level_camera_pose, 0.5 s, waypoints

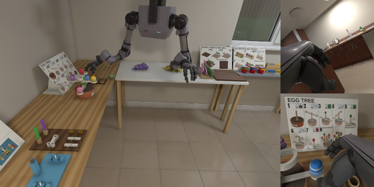R -439 580 1406, -26 85 -46, -87 0 50, 61, tips 15 9 125, 24 84 126, 5 85 126, -11 40 66, -27 38 59. L 347 438 1005, 7 77 -63, -32 62 72, 41, tips 15 -19 124, 23 -75 126, 5 -74 125, -11 -40 66, -27 -38 59. Base. Camera 733, 2 48 88, 100 -4 0
R390645602474585454413500550061t500500500i500500500m500500500r500500500l500500500 L587609501507577437468562572041t500500500i500500500m500500500r500500500l500500500 B500500500

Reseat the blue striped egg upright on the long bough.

R386653596m500499500 Li500499500m500499500
